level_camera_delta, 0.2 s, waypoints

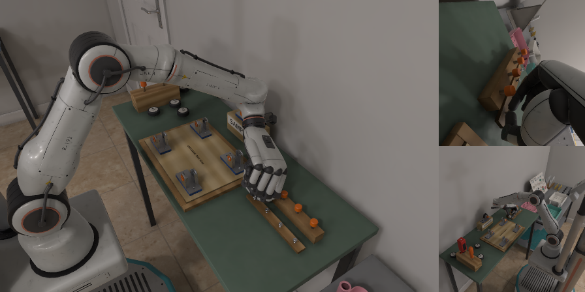R 76 647 574, -35 87 -34, 57 -9 -82, 0, tips 24 53 156, 26 77 158, 9 62 105, -14 57 94, -30 55 85. Base. Camera 665, -2 62 78, 100 3 0

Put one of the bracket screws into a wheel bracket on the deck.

R500498500500500500501t501506496i501494495m500500493r500500494l501501494 B500500500
